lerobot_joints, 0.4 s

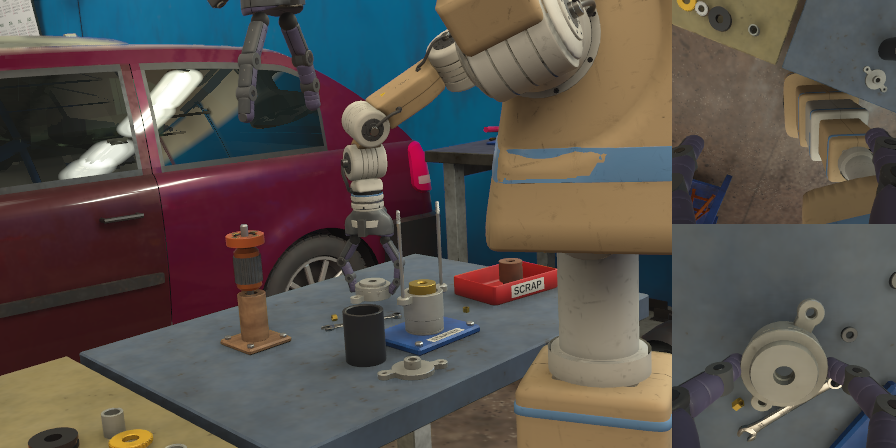R joints 90 27 -126 66 -55 13 -50, 464 -333 48, 0 0 -100, -100 -5 0, 59, tips 0 -38 146, 0 38 146. L joints 159 29 -122 116 -71 54 -101, 301 239 426, 0 0 -100, 0 -100 0, 126, tips 0 75 146, 0 -74 147. Torso joints 563. Base. Camera -159 1047 470, 44 -88 -19, -90 -43 -7
{"right_j1.pos": 89.7, "right_j2.pos": 27.3, "right_j3.pos": -126.1, "right_j4.pos": 65.8, "right_j5.pos": -55.3, "right_j6.pos": 13.3, "right_j7.pos": -49.8, "right_grip.pos": 47, "right_thumb_x.pos": 0.0, "right_thumb_y.pos": -38.2, "right_thumb_z.pos": 145.9, "right_index_x.pos": 0.0, "right_index_y.pos": 37.7, "right_index_z.pos": 146.3, "left_j1.pos": 158.7, "left_j2.pos": 28.6, "left_j3.pos": -122.3, "left_j4.pos": 115.6, "left_j5.pos": -70.9, "left_j6.pos": 54.1, "left_j7.pos": -101.1, "left_grip.pos": 100, "left_thumb_x.pos": 0.0, "left_thumb_y.pos": 74.6, "left_thumb_z.pos": 146.0, "left_index_x.pos": 0.0, "left_index_y.pos": -74.1, "left_index_z.pos": 146.5, "t1.pos": 563.4, "forward.pos": 0.0, "left.pos": 0.0, "turn_left.pos": 0.0}

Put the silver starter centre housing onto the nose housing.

{"right_j1.pos": 101.7, "right_j2.pos": 33.4, "right_j3.pos": -120.2, "right_j4.pos": 86.9, "right_j5.pos": -66.3, "right_j6.pos": 10.6, "right_j7.pos": -39.6, "right_grip.pos": 35, "right_thumb_x.pos": 0.0, "right_thumb_y.pos": -18.6, "right_thumb_z.pos": 141.9, "right_index_x.pos": 0.0, "right_index_y.pos": 9.7, "right_index_z.pos": 139.4, "left_j1.pos": 158.7, "left_j2.pos": 28.6, "left_j3.pos": -122.3, "left_j4.pos": 115.6, "left_j5.pos": -70.8, "left_j6.pos": 54.1, "left_j7.pos": -101.1, "left_grip.pos": 100, "left_thumb_x.pos": 0.0, "left_thumb_y.pos": 74.6, "left_thumb_z.pos": 146.0, "left_index_x.pos": 0.0, "left_index_y.pos": -74.1, "left_index_z.pos": 146.5, "t1.pos": 563.5, "forward.pos": 0.0, "left.pos": -0.1, "turn_left.pos": 0.0}
